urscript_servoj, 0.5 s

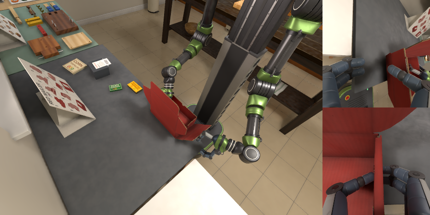R joints -8 -12 91 45 -49 57, 506 -118 19, 65 -4 -76, 6 -99 10, 4, tips 0 -10 128, 12 12 131, -12 10 130. L joints 32 7 67 81 -103 45, 519 247 75, 49 -59 -64, -13 -77 62, 45, tips 0 32 130, 12 -31 130, -12 -31 130. Torso joints 770. Base. Camera 944 341 864, -44 -41 -80, -76 65 8
servoj([-0.1423, -0.2087, 1.5904, 0.7878, -0.8608, 0.9922]) # right
rq_move(246) # right
set_thumb([0.000, -0.010, 0.128]) # right
set_index([0.012, 0.012, 0.131]) # right
set_middle([-0.012, 0.010, 0.130]) # right
servoj([0.5605, 0.1191, 1.1722, 1.4055, -1.7995, 0.7814]) # left
rq_move(163) # left
set_thumb([0.000, 0.032, 0.130]) # left
set_index([0.012, -0.031, 0.130]) # left
set_middle([-0.012, -0.031, 0.130]) # left
set_torso([0.770])
set_base([0.000, 0.000, 0.0000])

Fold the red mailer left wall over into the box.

servoj([-0.1393, -0.2118, 1.5692, 0.8187, -0.8342, 0.9439]) # right
rq_move(255) # right
set_thumb([0.000, 0.001, 0.120]) # right
set_index([0.012, 0.002, 0.127]) # right
set_middle([-0.012, 0.002, 0.125]) # right
servoj([0.4126, 0.1101, 1.1904, 1.4770, -1.8199, 0.8306]) # left
set_thumb([0.000, 0.032, 0.129]) # left
